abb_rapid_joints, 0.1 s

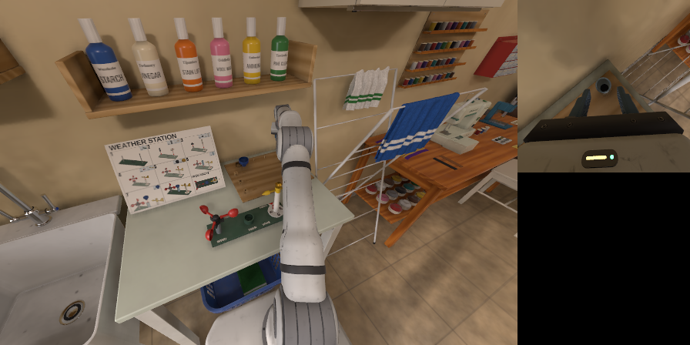R joints 22 56 49 -7 46 14, 817 -335 123, 41 -27 -87, -54 -84 1, 49. Torso joints 500. Base. Camera 2 120 660, 71 -27 -65, -36 -93 0
MoveAbsJ [22.5,56.4,49.1,-7.3,45.8,13.7], vmax, fine, tool0;
g_MoveTo 49.1;
Set_torso [499.8];
Set_base [0.0,0.0,0.0];

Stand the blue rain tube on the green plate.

MoveAbsJ [22.7,59.7,45.7,-7.2,45.9,13.4], vmax, fine, tool0;
